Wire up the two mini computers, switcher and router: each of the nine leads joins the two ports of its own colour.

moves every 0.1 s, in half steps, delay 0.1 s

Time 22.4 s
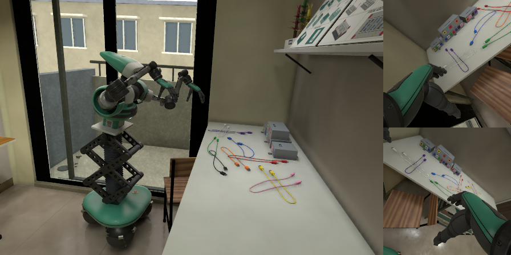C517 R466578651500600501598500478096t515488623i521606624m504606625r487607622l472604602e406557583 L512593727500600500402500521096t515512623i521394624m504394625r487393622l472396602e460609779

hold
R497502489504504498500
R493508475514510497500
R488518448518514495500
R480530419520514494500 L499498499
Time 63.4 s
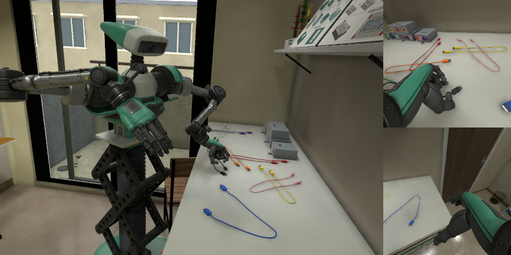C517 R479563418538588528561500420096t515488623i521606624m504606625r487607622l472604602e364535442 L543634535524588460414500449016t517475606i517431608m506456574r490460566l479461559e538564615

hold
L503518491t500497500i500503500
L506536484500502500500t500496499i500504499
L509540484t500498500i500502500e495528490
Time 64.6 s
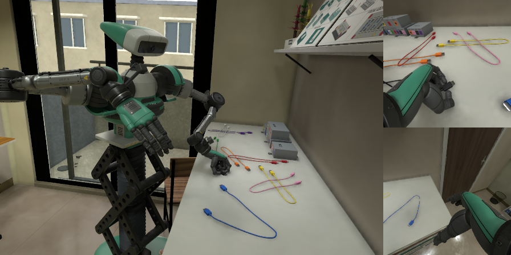C517 R479563418538588528561500420096t515488623i521606624m504606625r487607622l472604602e364535442 L546645530523588459413500450011t517472606i517435607m506456574r490460566l479461560e537572611

Lt500497500i500502500
L500500503t500495500i500505500
hold
Li500504500
Lt500501500i500501500
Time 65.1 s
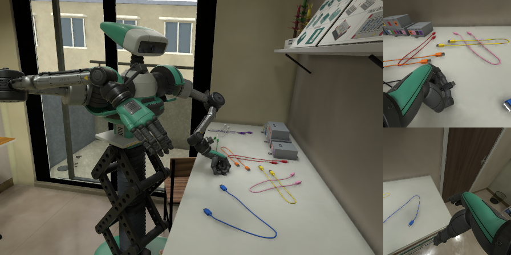C517 R479563418538588529561500420096t515488623i521606624m504606625r487607622l472604602e364535442 L546645530523588459413500450005t517468606i518438608m506456574r490460566l479461560e537572611

Lt500501499i500502499m500500499r500500499l500500499
L500500500t501498498i501504498m500500497r500500497l501500497
hold
Lm500500497r500500497l501499497
L500498500t500497499i500504498m500500497r499500497
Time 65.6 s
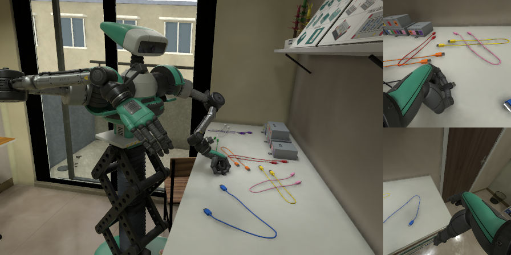C517 R479563418538588528561500420096t515488623i521606624m504606625r487607622l472604602e364535442 L546645530523588459413500450004t518467605i518440607m506456571r491460564l479461557e537572611

L500492500t500497499m500500497l500500498
L500480503t500498500i501504499m500500497r500500497l500500498
L499460513t500499500i501503500m500500497l500500498
L501440525499496499500m500499498r500499498l500499499
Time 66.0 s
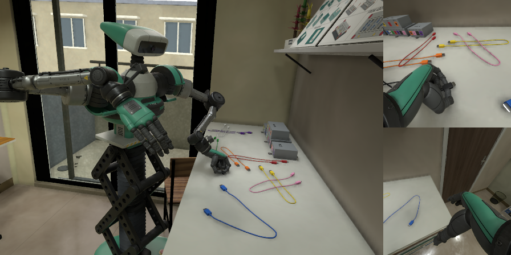C517 R479563418538588529561500420096t515488623i521606624m504606625r487607622l472604602e364535442 L546643531523588459413500450004t518467606i518440608m506456568r490460561l479460555e537571612

L513420533499488499500e499460537
L527410539500482500500i500503498m500500501
L538408541500480500500
L548414542500480500500
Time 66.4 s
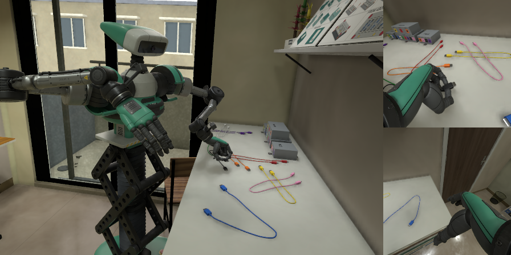C517 R479563418538588528561500420096t515488623i521606624m504606625r487607622l472604602e364535442 L548627537527588461417500444004t518467606i519440608m506456566r490459559l478459554e536564620

L556420549500480500500
L560428553500482500500
L563440561500482500500r500499501
L568450568501482499500m500500501l500500501
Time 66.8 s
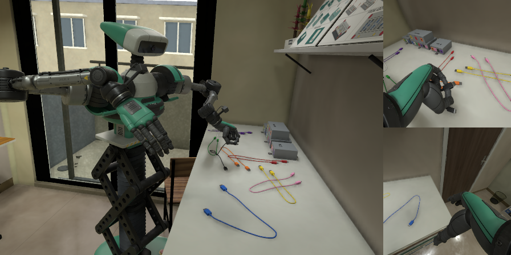C517 R479563418538588529561500420096t515488623i521606624m504606625r487607622l472604602e364535442 L560610548532588465426499432004t518467606i518440608m506456567r490459559l478459554e532555630

L567462575500484497500r500500501
L565474580499484499500
L564488587500484500500
L561498590500486500500
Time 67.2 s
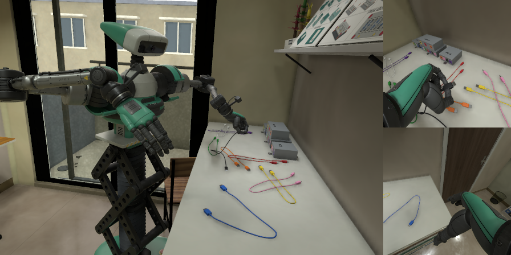C517 R479563418538588529561500420096t515488623i521606624m504606625r487607622l472604602e364535442 L575601564537588469436500424004t518467606i518440608m506456568r490459560l478459554e524549641

L557508591501488499500
L554516591501488499500
L553524590500486500500
L550528590500486500500
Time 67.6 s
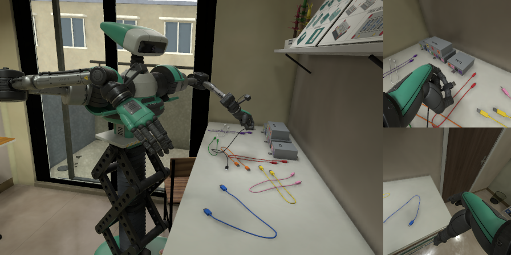C517 R479563418538588529561500420096t515488623i521606624m504606625r487607622l472604602e364535442 L588603584540588473443500418004t518467606i518440608m506456568r490459560l478459554e515546649

L547532590500488497500
L545538590500488497500e483500512
L543542589500488500500t500498499i501504498m500500499r500499499l501500499e492504506
L543544589500488500500e499504504
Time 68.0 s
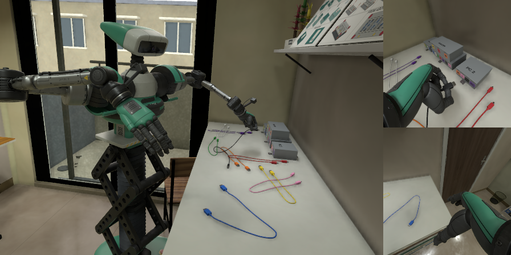C517 R479563418538588528561500420096t515488623i521606624m504606625r487607622l472604602e364536442 L599610603543587476451500413004t518467606i518440608m506456568r490459560l478459554e510545652

L543546586500488500500m500500498r500499498e506502497
L541552585500488500500l500500499e514506491
L541556582501486499500e518510487
L541558579501486499500e525516482
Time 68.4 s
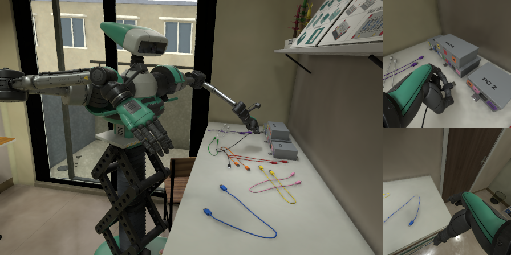C517 R479563418538588528561500420096t515488623i521606624m504606625r487607622l472604602e364535442 L608620623544587480459499409004t518467606i519440608m506456566r490458559l479459553e511546652

L540560572500484500500
L538562562500482500500
L534556543500482497500
L525546523501484499500
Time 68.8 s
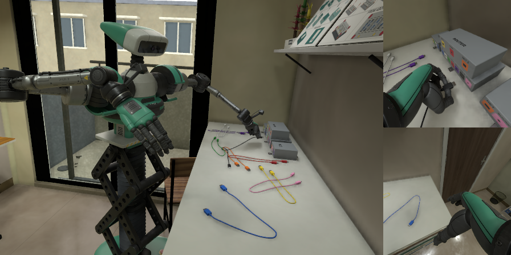C517 R479563418538588528561500420096t515488623i521606624m504606625r487607622l472604602e364535442 L617633639546587485470500405004t518467606i519440608m506456566r490458558l479459553e518550647

L514526508
L503508500500496500500
Li500503498
L500498497t499499500m500500501r500500501l500500501
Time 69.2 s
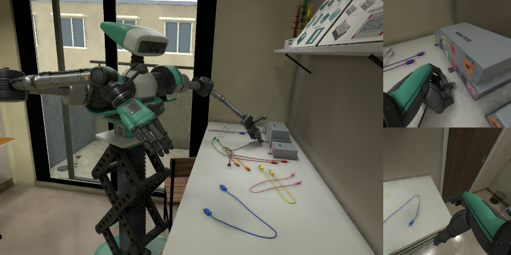C517 R479563418538588528561500420096t515488623i521606624m504606625r487607622l472604602e364535442 L621639643548587489477500403004t518467606i519440608m506456566r490458558l478459553e522554642

Lr500501501
Lm500500502r500501502
L508498500t500499499
L514496499
